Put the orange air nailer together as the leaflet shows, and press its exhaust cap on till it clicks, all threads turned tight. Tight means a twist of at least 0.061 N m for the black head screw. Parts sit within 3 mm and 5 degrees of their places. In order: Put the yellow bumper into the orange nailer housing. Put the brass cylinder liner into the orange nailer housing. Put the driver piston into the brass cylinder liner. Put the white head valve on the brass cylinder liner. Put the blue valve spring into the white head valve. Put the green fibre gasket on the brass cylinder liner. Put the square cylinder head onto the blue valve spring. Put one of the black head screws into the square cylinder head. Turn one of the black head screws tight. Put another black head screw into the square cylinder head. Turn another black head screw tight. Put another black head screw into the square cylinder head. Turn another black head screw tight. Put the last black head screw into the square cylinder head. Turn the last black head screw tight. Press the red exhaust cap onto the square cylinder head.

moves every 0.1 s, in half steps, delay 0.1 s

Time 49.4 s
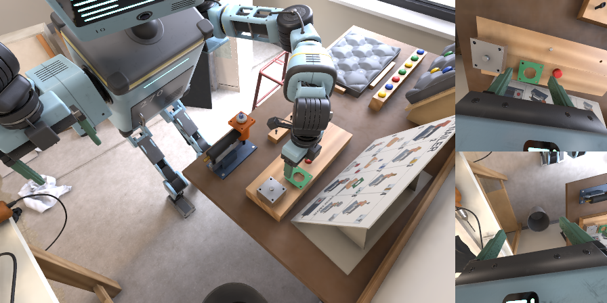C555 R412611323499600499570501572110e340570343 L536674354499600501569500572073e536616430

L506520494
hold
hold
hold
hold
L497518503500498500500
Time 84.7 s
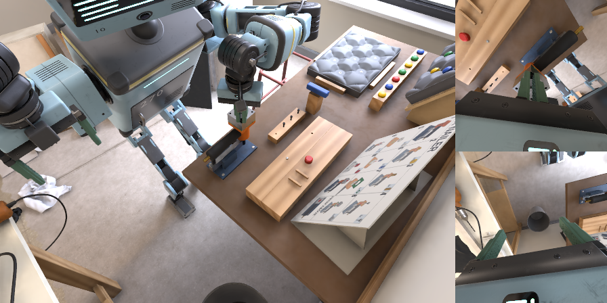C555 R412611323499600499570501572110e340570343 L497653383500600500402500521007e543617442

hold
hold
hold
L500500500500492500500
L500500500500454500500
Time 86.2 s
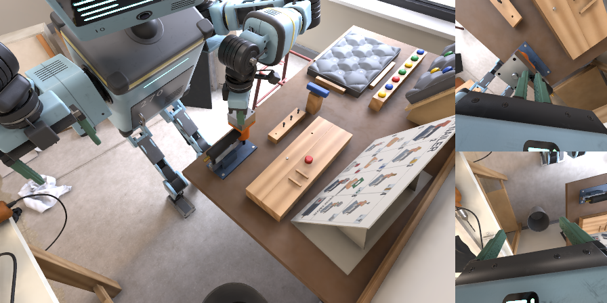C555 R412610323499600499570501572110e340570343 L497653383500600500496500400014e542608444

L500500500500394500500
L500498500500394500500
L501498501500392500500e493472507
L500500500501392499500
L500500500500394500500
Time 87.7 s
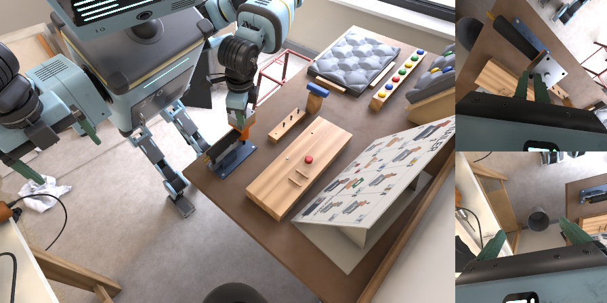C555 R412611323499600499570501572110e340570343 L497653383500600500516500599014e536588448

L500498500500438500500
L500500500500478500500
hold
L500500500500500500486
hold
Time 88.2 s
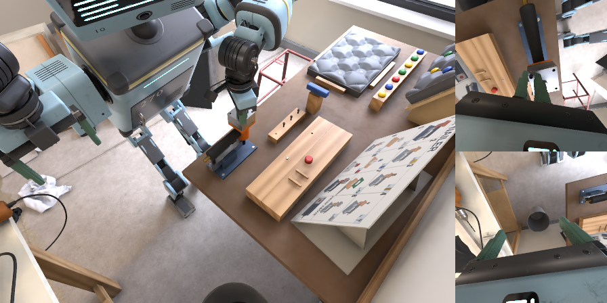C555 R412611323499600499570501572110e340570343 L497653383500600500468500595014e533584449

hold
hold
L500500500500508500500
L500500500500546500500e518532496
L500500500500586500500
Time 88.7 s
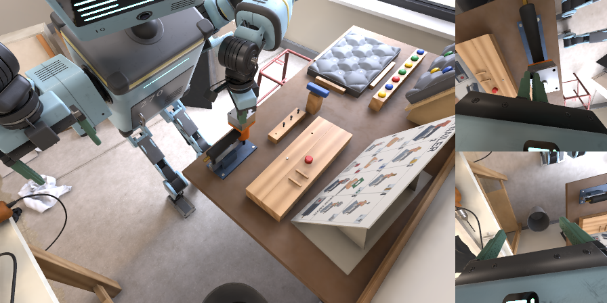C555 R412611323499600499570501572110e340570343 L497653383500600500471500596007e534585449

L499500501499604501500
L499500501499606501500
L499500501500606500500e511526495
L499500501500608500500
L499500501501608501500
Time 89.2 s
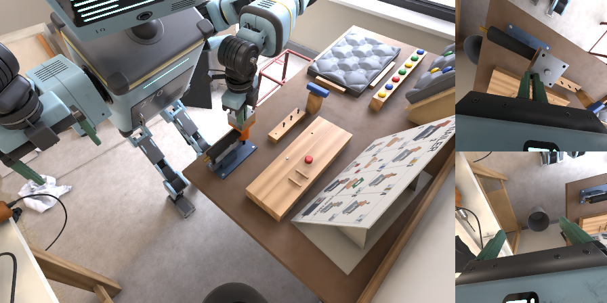C555 R412611323499600499570501572110e340570343 L497653383500600500557500582007e539595447

L500500503501608501500e507522496
L500498503500606500500
L500498503500606500500
L500498503500608500500e504512499
L500498503500608500500
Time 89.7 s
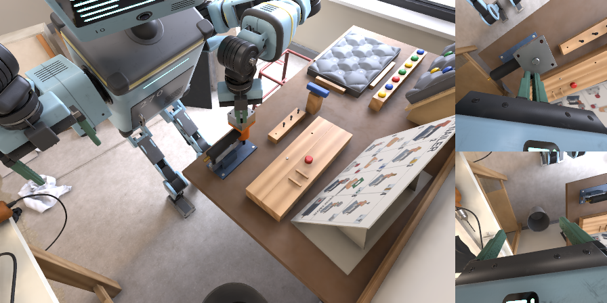C555 R412611323499600499570501572110e340570343 L497653383500600500600500495007e541602446

L500498503500606500500e504512499
L500498503500606500500
L500498503500608500500e503518494
L501498501500608500500
L501498501500608500500e503520494
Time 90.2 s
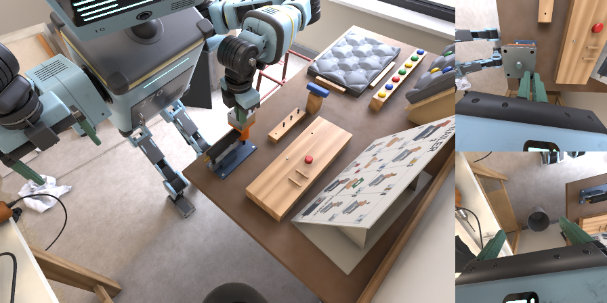C555 R412611323499600500570501572110e340570343 L497653383500600500540500408007e542607444

L501498501500606500500
L501498501499606501500e503516497
L501498501499608501500
L501498501500608500500
L500498500500608500500e501514496
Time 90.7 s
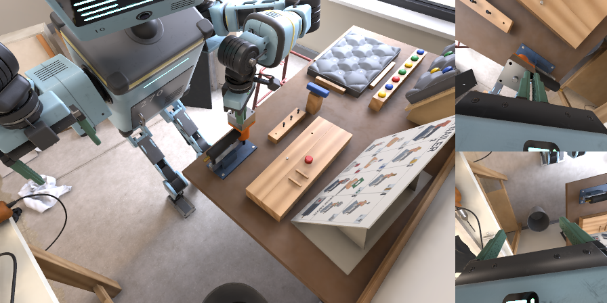C555 R412611323499600499570501572110e340570343 L497653383500600500452500412007e543612443

L500498500499608501500
L500498500499606501500
L500498500497606500500e500504500
L500498500497600500500
L500498500500564500500e499498499
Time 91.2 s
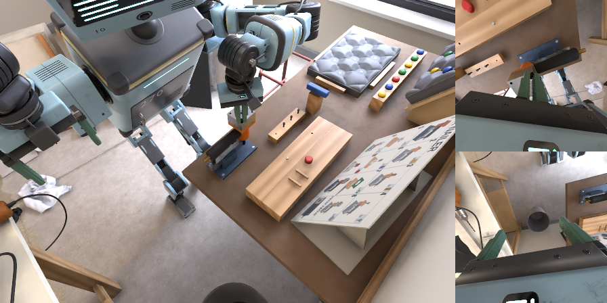C555 R412611323499600499570501572110e340570343 L497653383500600500400500493007e543615442

hold
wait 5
L499496501
hold
hold
hold
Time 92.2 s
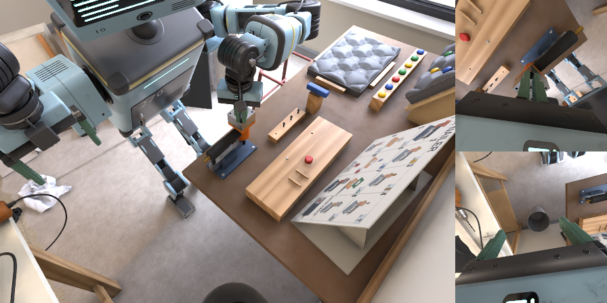C555 R412611323499600499570501572110e340570343 L497653383500600500402500521007e543615442

L499496501499500501510
L499496501499500501507
L500498500500500500500
hold
L500502500501476499500
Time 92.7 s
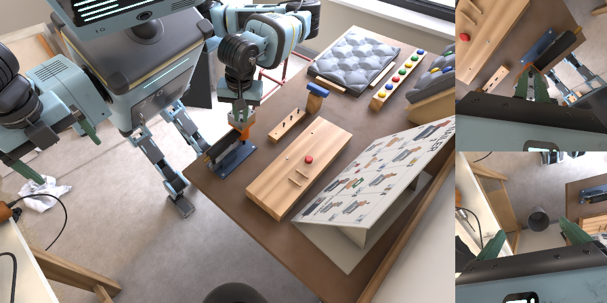C555 R412611323499600499570501572110e340570343 L497653383500600500402500521014e543615442

L500500500501434499500
L500500500500404500500e499484504
L500500500500394500500
L500500500500392500500e500480508
L500500500500392500500
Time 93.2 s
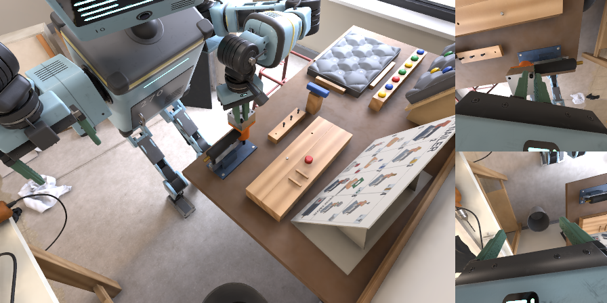C555 R412611323499600499570501572110e340570343 L497653383500600500413500451014e543613443

L500500500501392499500
L500500500501394501500e497480506
L500500500500394500500
L501498501501392499500e496474507
L500500500501392499500
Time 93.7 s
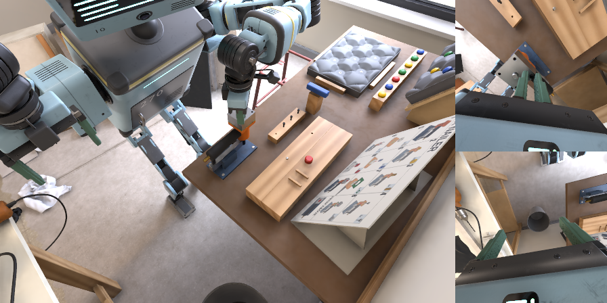C555 R412611323499600499570501572110e340570343 L497653383500600500495500400014e542607444

L500500500500392500500
L500500500500394500500e496478507
L501500501501394501500
L500500500500394500500e493474507
L500500500500392500500
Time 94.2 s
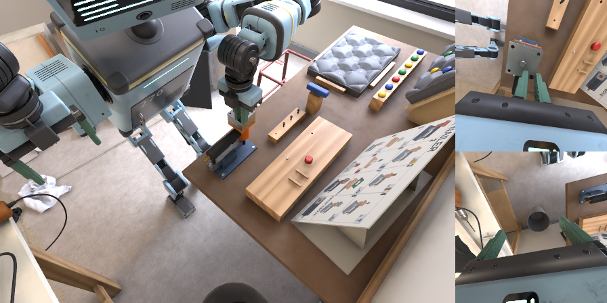C555 R412611323499600499570501572110e340570343 L497653383500600500582500442014e541601446

L500498500501392499500
L500500500500392500500e490474504
L500500500500394500500
L500500500500394500500e489472505
L500500500501392501500
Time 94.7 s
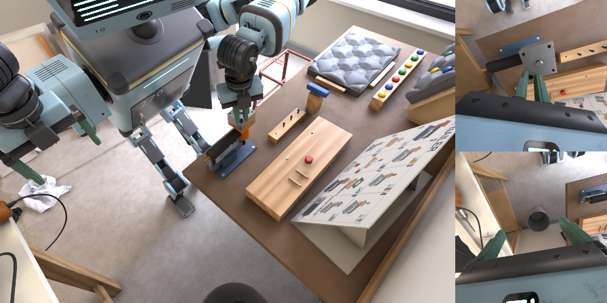C555 R412611323499600499570501572110e340570343 L497653383500600500592500538014e539595448

L501500499500392500500e486470505
L501500499500392500500
L500500500501394499500
L500500500501394499500e482468504
L500500500500392500500
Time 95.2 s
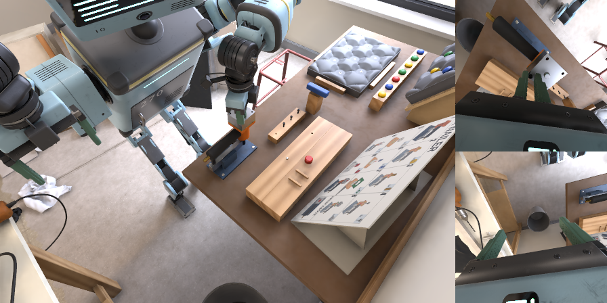C555 R412611323499600499570501572110e340570343 L497653383500600500517500599014e535587449

L500498500500416500500
L500500500500460500500
L500500500
hold
L500500500500500500486
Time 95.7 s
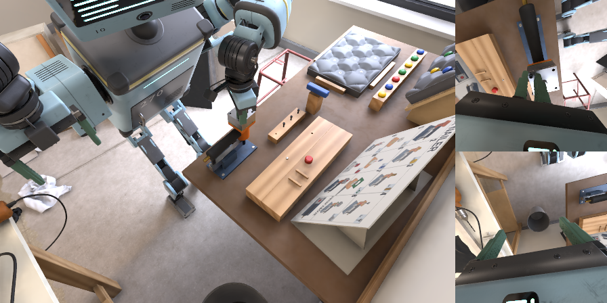C555 R412611323499600499570501572110e340570343 L497653383500600500469500595014e532583449

hold
L500500500
hold
L499500501500526500500e514522497
L499500501500568500500e536560491
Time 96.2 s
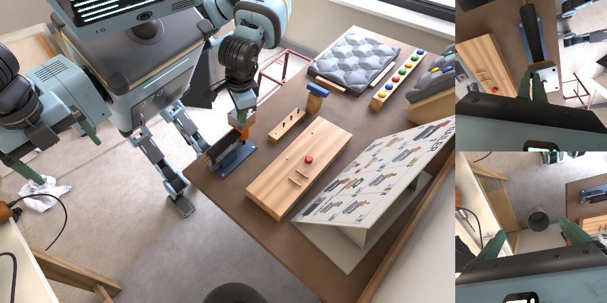C555 R412611323499600499570501572110e340570343 L497653383500600500471500596007e532583449

L499500501500598500500
L499500501500606503500
L499500501500608503500
L497500503500608500500e511530495
L499500504500608500500e507522496
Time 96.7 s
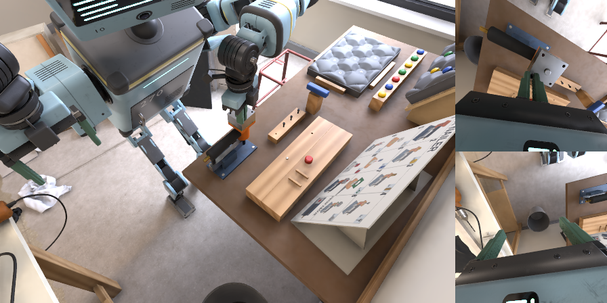C555 R412611323499600499570501572110e340570343 L497653383500600500558500582007e539595447

L499500504501608501500
L499500504501608501500
L499498504501608501500e506516497
L499498504501608501500e503506500
L499498504500608500500
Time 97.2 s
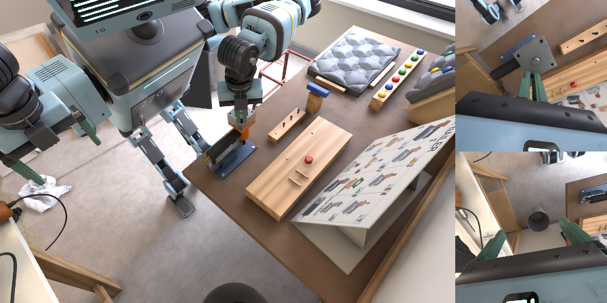C555 R412611323499600499570501572110e340570343 L497653383500600500600500495007e541601446

L500498503500608500500e504518496
L500498503501608501500
L500498503500608500500e506520497
L500498503500608500500
L500498503500608500500
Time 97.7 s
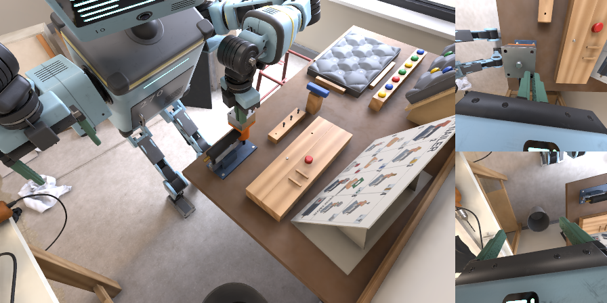C555 R412611323499600499570501572110e340570343 L497653383500600500549500413007e542606445

L500498503500608500500e504516499
L500498503500608500500
L501498501500608500500
L501498501499608501500e503518497
L501498501499608501500
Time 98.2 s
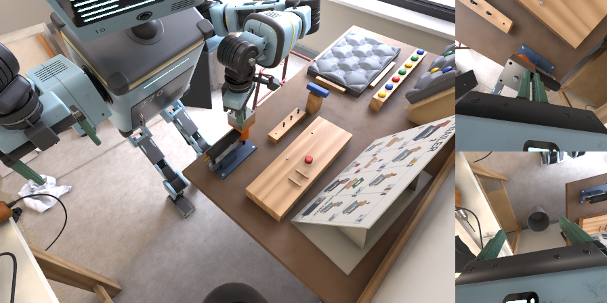C555 R412611323499600499570501572110e340570343 L497653383500600500452500412007e543612443

L500498500500606500500
L500498500500606500500e499504496
L500498500499608501500e501488507
L500498500499608501500
L500498500499582501500e501504501
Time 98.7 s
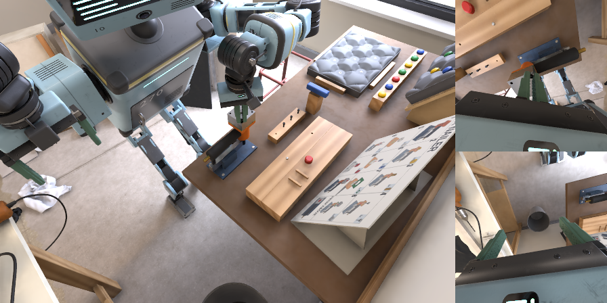C555 R412611323499600499570501572110e340570343 L497653383500600500400500494007e543614443

L500498500500540500500
hold
hold
L499498501500500500510
L499498501500500500507
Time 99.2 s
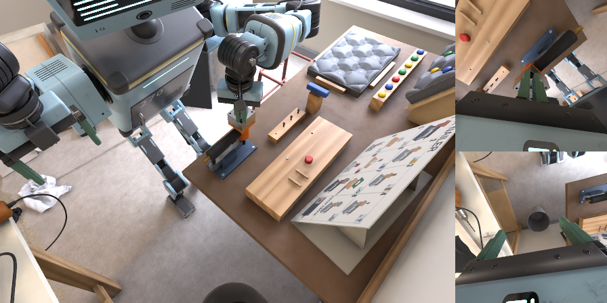C555 R412611323499600499570501572110e340570343 L497653383500600500402500522008e543614442

hold
hold
L501500499500492500500
L500500500500456500500
L500500500500416500500
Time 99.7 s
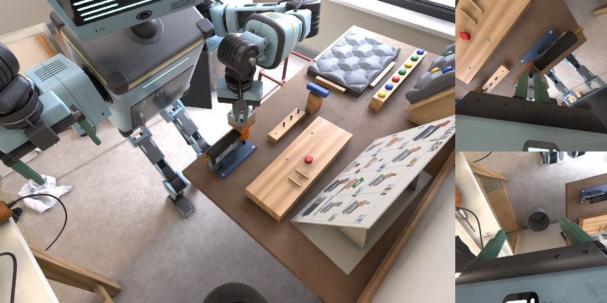C555 R412611323499600499570501572110e340570343 L497653383500600500401500515014e543614442

L500500500500396500500e500480508
L500500500501392499500
L500500500501392499500
L500500500500394500500e497480506
L500500500500392500500
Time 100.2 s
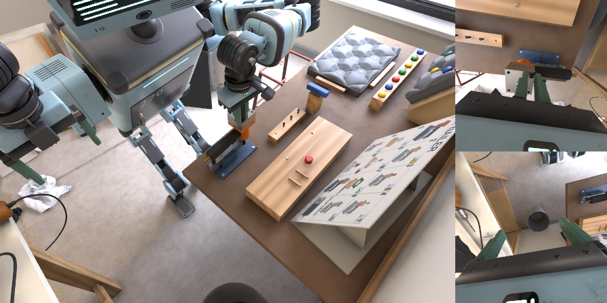C555 R412611323499600499570501572110e340570343 L497653383500600500431500428014e542610443

L500500500500392500500
L500500500500392500500e497478508
L500500500503394500500
L500500500503394500500e496476507
L500500500500392500500
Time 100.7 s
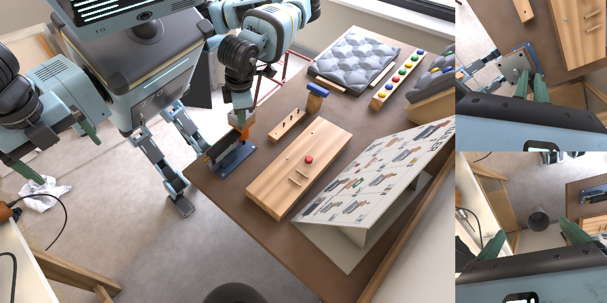C555 R412611323499600499570501572110e340570343 L497653383500600500524500403014e542604445

L500500500500392500500
L501500501501394499500e493474507
L500498500501394499500
L500498500500392500500
L500500500500392500500e490474504
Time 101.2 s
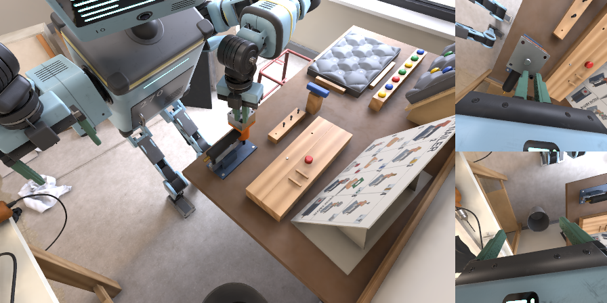C555 R412611323499600499570501572110e340570343 L497653383500600500595500469014e540598447

L501500499500394500500
L500500500500394500500e487472504
L500500500500392500500
L500500500500392500500e486470505
L500500500501394501500
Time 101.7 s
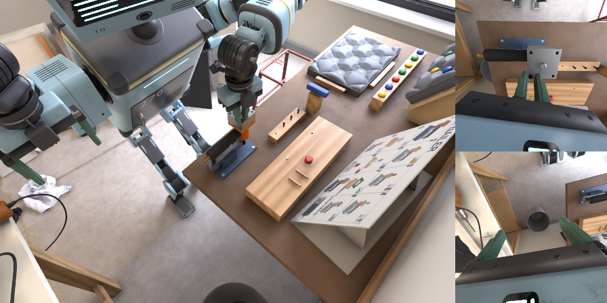C555 R412611323499600499570501572110e340570343 L497653383500600500577500564014e537591448

L500500500500394500500e483470505
L500500500501392499500
L500500500501392499500e479466504
L501498499500400500500
L500500500500438500500
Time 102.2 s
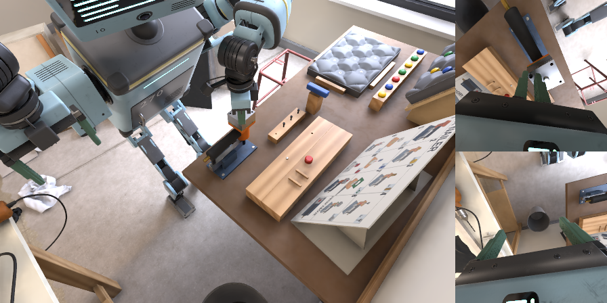C555 R412611323499600499570501572110e340570343 L497653383500600500488500599014e532583449

L501500501500478500500
hold
L500500500500500500486
hold
hold
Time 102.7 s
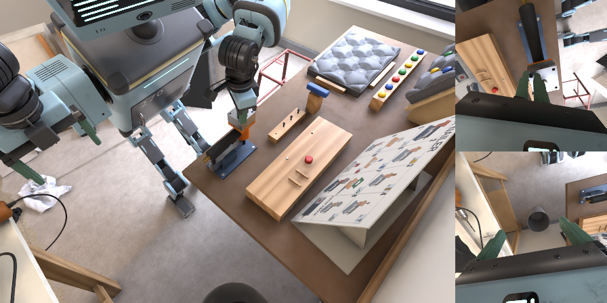C555 R412611323499600499570501572110e340570343 L497653383500600500469500595007e531580450

hold
L499500501500508500500
L499500501500546500500e531546495
L499500501499586501500e543570492
L499500501500604503500
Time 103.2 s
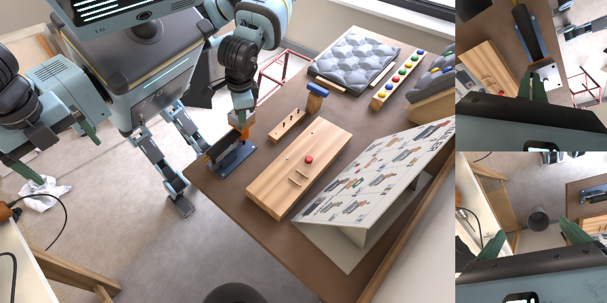C555 R412611323499600499570501572110e340570343 L497653383501600500492500600007e533584449

L497500503500608503500
L497500503500608500500e513528493
L497500503500608500500
L499500504501608501500
L499500504501608501500e509526495
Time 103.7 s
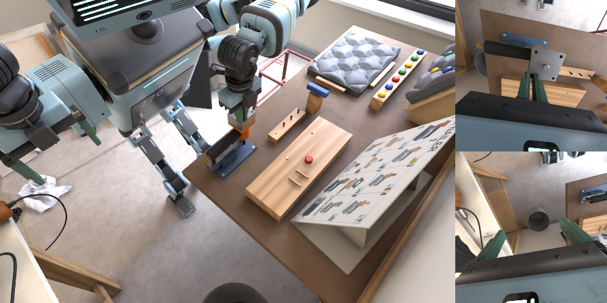C555 R412611323499600499570501572110e340570343 L497653383500600499579500561007e539595447

L499500504501608501500
L499500504500608500500e507522496
L500500506500608500500e506518497
L500500506500608500500e503508500
L500500506500608500500
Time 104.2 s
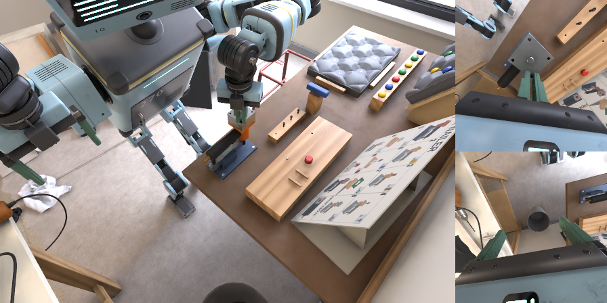C555 R412611323499600499570501572110e340570343 L497653383500600499594500466007e541602446

L501500504500608500500
L501500504501608499500e504522493
L501498504501608499500
L501498504500608500500e502518493
L503498503500608500500
